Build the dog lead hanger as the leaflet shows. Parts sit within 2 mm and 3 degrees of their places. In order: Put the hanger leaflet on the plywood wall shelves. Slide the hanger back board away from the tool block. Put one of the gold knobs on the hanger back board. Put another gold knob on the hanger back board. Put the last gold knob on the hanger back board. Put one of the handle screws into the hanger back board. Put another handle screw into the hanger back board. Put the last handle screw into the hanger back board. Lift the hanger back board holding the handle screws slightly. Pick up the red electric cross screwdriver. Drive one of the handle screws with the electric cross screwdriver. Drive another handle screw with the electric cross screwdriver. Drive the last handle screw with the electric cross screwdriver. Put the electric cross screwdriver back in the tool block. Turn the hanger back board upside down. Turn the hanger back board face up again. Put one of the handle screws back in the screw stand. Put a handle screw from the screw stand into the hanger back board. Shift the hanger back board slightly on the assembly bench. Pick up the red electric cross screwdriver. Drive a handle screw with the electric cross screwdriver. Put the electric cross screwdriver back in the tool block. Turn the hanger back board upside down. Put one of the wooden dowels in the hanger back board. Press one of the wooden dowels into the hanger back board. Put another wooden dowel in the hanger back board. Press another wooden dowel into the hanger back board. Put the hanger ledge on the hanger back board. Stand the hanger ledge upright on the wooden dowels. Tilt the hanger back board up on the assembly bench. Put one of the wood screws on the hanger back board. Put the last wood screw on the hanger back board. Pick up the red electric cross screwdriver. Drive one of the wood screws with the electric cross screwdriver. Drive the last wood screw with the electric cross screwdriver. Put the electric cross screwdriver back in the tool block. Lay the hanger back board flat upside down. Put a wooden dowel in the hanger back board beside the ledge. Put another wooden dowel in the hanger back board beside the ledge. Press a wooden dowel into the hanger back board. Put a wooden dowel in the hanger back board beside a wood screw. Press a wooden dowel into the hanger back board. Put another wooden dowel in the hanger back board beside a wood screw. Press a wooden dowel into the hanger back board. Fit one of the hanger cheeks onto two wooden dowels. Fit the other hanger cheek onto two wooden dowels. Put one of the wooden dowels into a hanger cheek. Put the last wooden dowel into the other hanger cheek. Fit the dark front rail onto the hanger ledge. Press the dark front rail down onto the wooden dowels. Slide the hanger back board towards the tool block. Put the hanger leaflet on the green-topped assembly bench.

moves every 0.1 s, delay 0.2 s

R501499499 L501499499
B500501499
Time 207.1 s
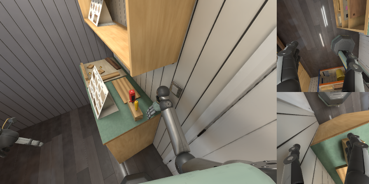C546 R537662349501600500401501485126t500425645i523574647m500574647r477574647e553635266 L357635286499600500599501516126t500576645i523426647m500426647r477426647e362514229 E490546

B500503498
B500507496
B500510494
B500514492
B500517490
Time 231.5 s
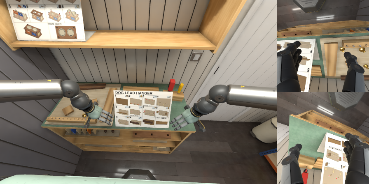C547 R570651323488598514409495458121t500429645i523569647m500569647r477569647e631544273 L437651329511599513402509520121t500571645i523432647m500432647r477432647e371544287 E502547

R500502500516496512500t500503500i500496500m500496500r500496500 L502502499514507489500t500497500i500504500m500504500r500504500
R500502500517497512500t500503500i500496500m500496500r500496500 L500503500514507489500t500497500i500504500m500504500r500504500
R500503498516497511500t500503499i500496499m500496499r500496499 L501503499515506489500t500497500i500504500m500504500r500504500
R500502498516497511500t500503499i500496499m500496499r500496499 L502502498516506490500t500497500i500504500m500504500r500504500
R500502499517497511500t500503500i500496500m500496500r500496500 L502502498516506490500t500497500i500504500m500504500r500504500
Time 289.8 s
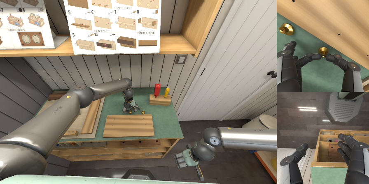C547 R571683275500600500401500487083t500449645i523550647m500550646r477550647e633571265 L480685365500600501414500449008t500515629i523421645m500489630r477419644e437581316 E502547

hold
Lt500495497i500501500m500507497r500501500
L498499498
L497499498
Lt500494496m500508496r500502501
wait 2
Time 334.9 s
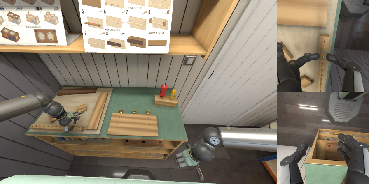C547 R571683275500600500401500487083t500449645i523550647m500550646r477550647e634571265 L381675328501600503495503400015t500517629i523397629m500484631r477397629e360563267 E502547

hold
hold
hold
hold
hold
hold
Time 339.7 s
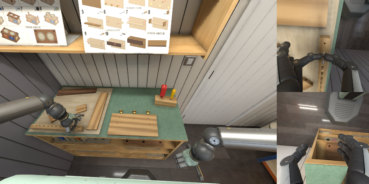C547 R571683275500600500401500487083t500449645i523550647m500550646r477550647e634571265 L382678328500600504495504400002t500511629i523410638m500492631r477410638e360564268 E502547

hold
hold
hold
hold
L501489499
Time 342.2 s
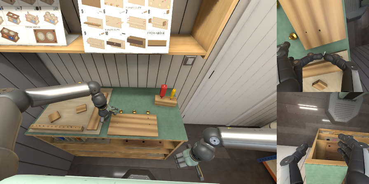C547 R571683275500600500401500487083t500449645i523550647m500550646r477550647e634571265 L445670341501600503456503410001t500511629i523410638m500492631r477410638e388570302 E502547

L553504511500510500500e548506521
L552504511500510500500e549505518
L550504510501509499500t500499500i500499500m500505497r500499500
L543506509501508499500
L534509506500507500500
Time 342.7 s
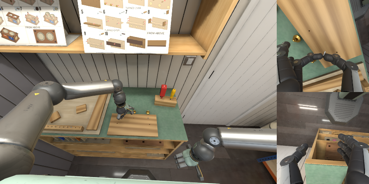C547 R571683275500600500401500487083t500449645i523550647m500550646r477550647e633571265 L473674348501600502440502420001t500511629i523410638m500492631r477410638e413573314 E502547

L519512503500504500500
L508513501
L501509500
hold
hold
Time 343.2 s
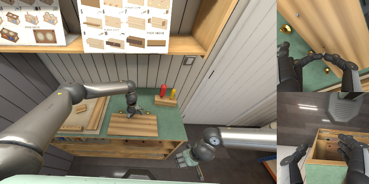C547 R570683275500600500401500487083t500449645i523550647m500550646r477550647e633571265 L488679351502600502433503426001t500511629i523409638m500492631r477409638e429576317 E502547

hold
hold
hold
hold
hold
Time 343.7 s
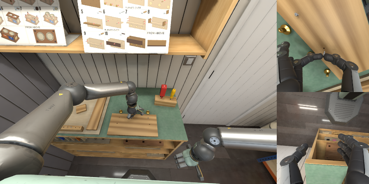C547 R571683275500600500401500487083t500449645i523550647m500550646r477550647e633571265 L489680351502600502433503426001t500511629i523409638m500492631r477409638e430577317 E502547

hold
hold
hold
L498499499
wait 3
L502502497
L505505496
hold
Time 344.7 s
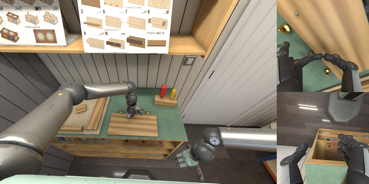C547 R571683275500600500401500487083t500449645i523550647m500550646r477550647e633571265 L488680351502600502433503426001t500511629i523409638m500492631r477409638e429577317 E502547

hold
hold
hold
hold
hold
hold
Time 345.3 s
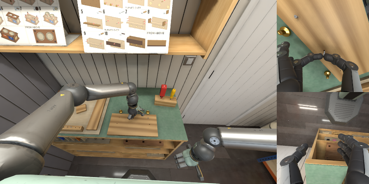C547 R571683275500600500401500487083t500449645i523550647m500550646r477550647e633571265 L490681350502600502433503426001t500511629i523409638m500492631r477409638e431578316 E502547

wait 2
L500501499
L501502499
L501502499
L500501499
L499501499
L498501499
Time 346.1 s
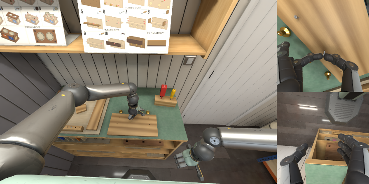C547 R571683275500600500401500487083t500449645i523550647m500550646r477550647e633571265 L491682351502600502433503426001t500511629i523409638m500492631r477409638e432578316 E502547

L498501499
L498501499
L498501499
hold
L498501500
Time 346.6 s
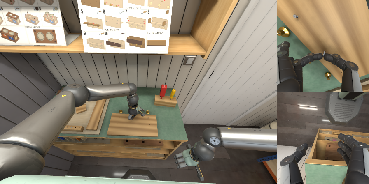C547 R571683275500600500401500487083t500449645i523550647m500550646r477550647e633571265 L490683351502600502433503426001t500511629i523409638m500492631r477409638e432579316 E502547

hold
hold
hold
hold
hold
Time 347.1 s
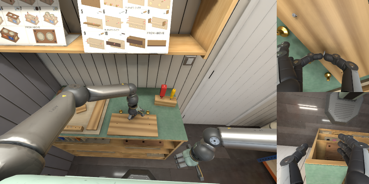C547 R571683275500600500401500487083t500449645i523550647m500550646r477550647e633571265 L490684351502600502433503426001t500511629i523409638m500492631r477409638e432579316 E502547

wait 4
L499500498
hold
L498501499
L498501499
L498502499
L498502499
hold
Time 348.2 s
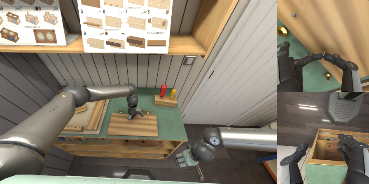C547 R571683275500600500401500487083t500449645i523550647m500550646r477550647e633571265 L490684351502600502433503426001t500511629i523409638m500492631r477409638e432580316 E502547

hold
hold
hold
hold
hold
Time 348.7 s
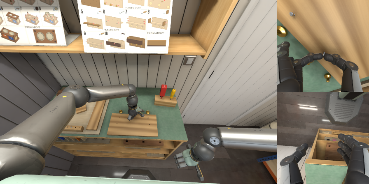C547 R571683275500600500401500487083t500449645i523550647m500550646r477550647e633571265 L489685351502600502433503426001t500511629i523409638m500492631r477409638e432580316 E502547

hold
hold
Lt500499500m500502499
Lt500500501m500501500
Lt500501500m500499500
hold
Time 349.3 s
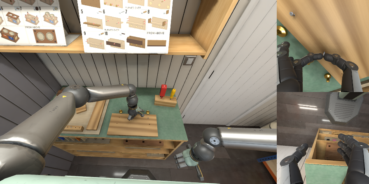C547 R571683275500600500401500487083t500449645i523550647m500550646r477550647e633571265 L489685351502600502433503426001t500511629i523409638m500492631r477409638e432580316 E502547

Lt500502500m500498500
Lt500503500i500497498m500496500r500497498
Lt500506500i500493495m500493500r500493495
Lt500504499i500491494r500491493
Li500492494r500492494
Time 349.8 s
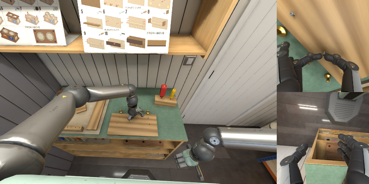C547 R571683275500600500401500487083t500449645i523550647m500550646r477550647e633571265 L489685351502600502433503426005t500513630i523409638m500490631r477409638e432580316 E502547

Li500495496r500494495
hold
Li500498498
L498495498r500499499
L498487498
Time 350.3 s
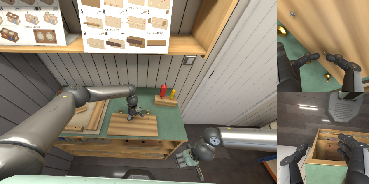C547 R571683275500600500401500487083t500449645i523550647m500550646r477550647e633571265 L489685351502600502433503426015t500517629i523399630m500485631r477398630e432580316 E502547

L495483499
L491485497500499500500
L484490496500497500500e484492500
L476494494500496500500
L465495492500494500500
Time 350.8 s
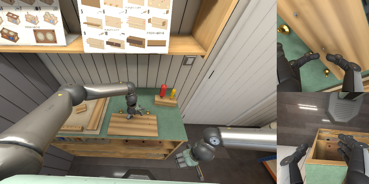C547 R571683275500600500401500487083t500449645i523550647m500550646r477550647e633571265 L488680350502600503433503426015t500517629i523397629m500484631r477398629e428577316 E502547

L456495490500492500500
L448495488500491500500
L445495487500491500500e453492483
L442495487500490500500
L443494487500490500500
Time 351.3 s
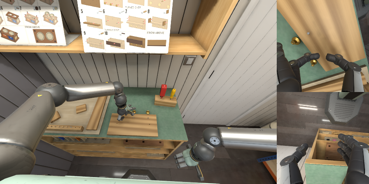C547 R571683275500600500401500487083t500449645i523550647m500550646r477550647e633571265 L469677346502600503443503418015t500517629i523397629m500484631r477398629e409575312 E502547

L444494487500490500500
L444494487499490500500
L444495488499490500500
L443495488500490500500e466488470
L445496488500490500500
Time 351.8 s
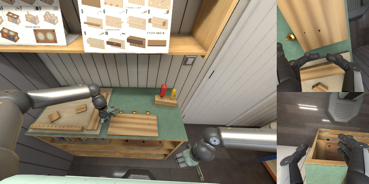C547 R571683275500600500401500487083t500449645i523550647m500550646r477550647e634571265 L438674340501600503459504409015t500517629i523397629m500484631r477398629e384571299 E502547

L445496489500490500500
L443496489500489500500
L443496488500489500500
L443497488500490500500
L445497489500492500500
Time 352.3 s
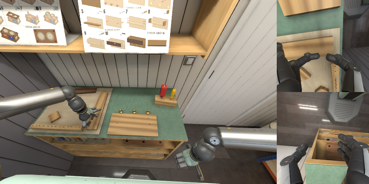C547 R571683275500600500401500487083t500449645i523550647m500550646r477550647e634571265 L411672335501600503475503403015t500517629i523397629m500484631r477398629e368565281 E502547

L448498490500492500500
L455499490500494500500
L468503492501496500500e495495490
L480508495
L491508498500499500500
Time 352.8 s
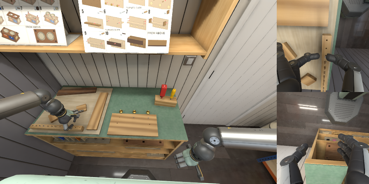C547 R571683275500600500401500487083t500449645i523550647m500550646r477550647e634571265 L380671329501600503492503400015t500517629i523397629m500484631r477398629e360562267 E502547

hold
L501500500
hold
hold
hold
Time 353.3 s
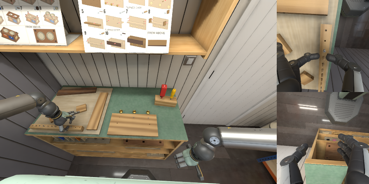C547 R571683275500600500401500487083t500449645i523550647m500550646r477550647e634571265 L374674328501600503495503400015t500517629i523397629m500484631r477398629e359561265 E502547

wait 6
L502499499
hold
hold
hold
L501505498500499501500
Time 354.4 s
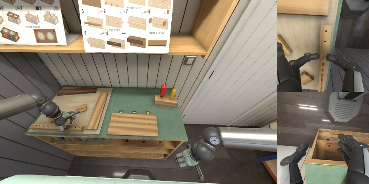C547 R571683275500600500401500487083t500449645i523550647m500550646r477550647e634571265 L374674328501600504495504400015t500517629i523397629m500484631r477398629e359561266 E502547

L501510497
L501511497
L501509498
hold
hold
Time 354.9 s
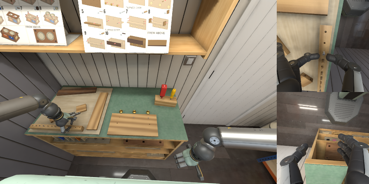C547 R571683275500600500401500487083t500449645i523550647m500550646r477550647e634571265 L374678328500600503495503400015t500517629i523397629m500484631r477398629e360563267 E502547

L500499499
hold
hold
L501499499
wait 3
Lt500497500m500504500
L500499499t500495500m500505500
Lm500505500
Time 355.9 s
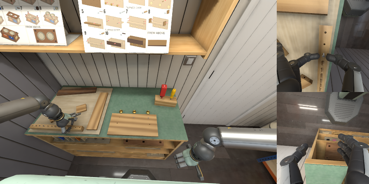C547 R571683275500600500401500487083t500449645i523550647m500550646r477550647e634571265 L375679328500600503495503400015t500517629i523397629m500485631r477398629e360563267 E502547

Lt500496500m500506499
Lt500496500m500506499
Lm500505500
Lt500500499m500501499
Lt500499498i500504503m500504497r500504503
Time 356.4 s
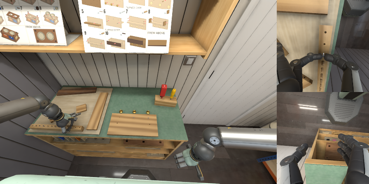C547 R571683275500600500401500487083t500449645i523550647m500550646r477550647e634571265 L374679328500600503495503400003t500512629i523397629m500491631r477398629e360563267 E502547

Li500506505m500505496r500506505
Lt500497498i500506505r500506505
L500498499i500506505m500505498r500506505
Li500506505r500506505
L500497499i500507505r500507505
